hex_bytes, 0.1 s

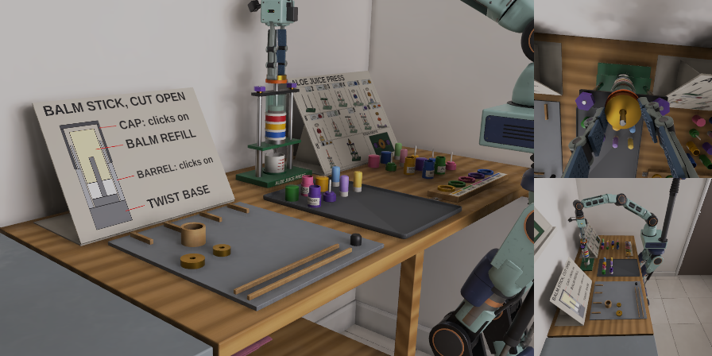R 28 142 1638, 0 100 0, 38 0 92, 51. Base. Camera 441, 0 26 97, 100 -1 0

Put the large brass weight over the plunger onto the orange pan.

8018008068007FF7F2857800800800
